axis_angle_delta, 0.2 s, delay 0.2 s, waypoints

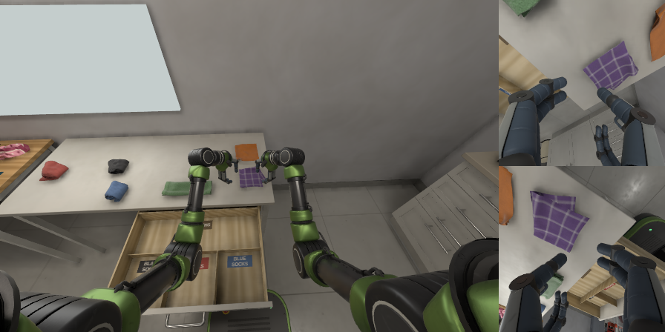R 636 -91 932, 9 25 -96, -81 -54 -22, 45, tips 0 -31 146, 12 30 147, -12 30 147. L 641 54 933, 7 -25 -96, 78 -59 21, 45, tips 0 32 145, 12 -30 147, -12 -30 147. Base. Head -3 49. Camera 115 -5 1600, 66 -3 -75, -5 -100 0

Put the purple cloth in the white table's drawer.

right position: -0.1 0.1 0.1; rotation: -0.60 0.49 0.63 0.3; gripper: 4.5; thumb: 0.0 -0.1 -0.1; index: 0.0 0.1 0.0; middle: 0.0 0.0 0.0
left position: -0.1 0.1 0.1; rotation: 0.44 -0.54 -0.72 0.7; gripper: 4.5; thumb: 0.0 0.0 0.0; index: 0.0 0.0 0.0; middle: 0.0 0.0 0.0
base: 5.4 -0.9 0.0
head: -0.1 0.1
